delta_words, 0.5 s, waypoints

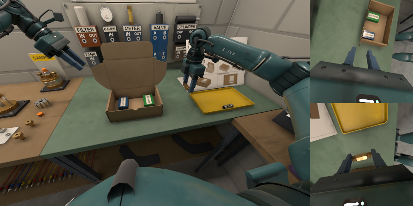R 165 284 435, 1 100 0, 21 0 -98, 57. L -314 175 431, 52 85 13, 20 3 -98, 34. Base. Head -13 42. Camera 396, 0 67 74, 100 0 0

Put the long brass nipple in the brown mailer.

R left 184 up 9 near 39 cw 2 close 7 L right 0 B500500500
